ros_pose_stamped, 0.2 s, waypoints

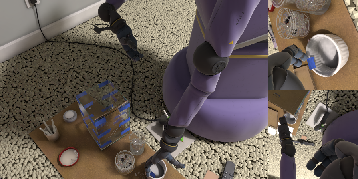R 437 134 433, -51 85 16, -34 -3 -94, 30, tips 17 17 106, 26 63 107, 7 63 107. L 325 444 96, -36 60 -72, -89 0 45, 83, tips 17 31 90, 26 -112 92, 7 -112 92. Camera 457 747 942, -1 -65 -76, -100 2 0
right_pose: {position: {x: 0.4369, y: 0.1336, z: 0.4333}, orientation: {x: -0.644, y: -0.075, z: 0.315, w: 0.694}}
right_gripper: {position: 0.0301}
right_thumb: {thumb_x: 0.0165, thumb_y: 0.0175, thumb_z: 0.1056}
right_index: {index_x: 0.0263, index_y: 0.0632, index_z: 0.1066}
right_middle: {middle_x: 0.0072, middle_y: 0.0632, middle_z: 0.1066}
left_pose: {position: {x: 0.3252, y: 0.4443, z: 0.0958}, orientation: {x: -0.601, y: 0.705, z: 0.370, w: 0.061}}
left_gripper: {position: 0.0826}
left_thumb: {thumb_x: 0.0172, thumb_y: 0.0310, thumb_z: 0.0905}
left_index: {index_x: 0.0263, index_y: -0.1124, index_z: 0.0921}
left_middle: {middle_x: 0.0072, middle_y: -0.1124, middle_z: 0.0921}

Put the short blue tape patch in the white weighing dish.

right_pose: {position: {x: 0.4367, y: 0.1338, z: 0.4333}, orientation: {x: -0.644, y: -0.075, z: 0.315, w: 0.693}}
right_gripper: {position: 0.0299}
right_thumb: {thumb_x: 0.0167, thumb_y: 0.0178, thumb_z: 0.1056}
right_index: {index_x: 0.0263, index_y: 0.0634, index_z: 0.1066}
right_middle: {middle_x: 0.0072, middle_y: 0.0637, middle_z: 0.1065}
left_pose: {position: {x: 0.3273, y: 0.4485, z: 0.0980}, orientation: {x: -0.560, y: 0.728, z: 0.389, w: 0.076}}
left_thumb: {thumb_x: 0.0165, thumb_y: 0.0315, thumb_z: 0.0900}
left_index: {index_x: 0.0263, index_y: -0.1126, index_z: 0.0924}
left_middle: {middle_x: 0.0072, middle_y: -0.1125, middle_z: 0.0924}
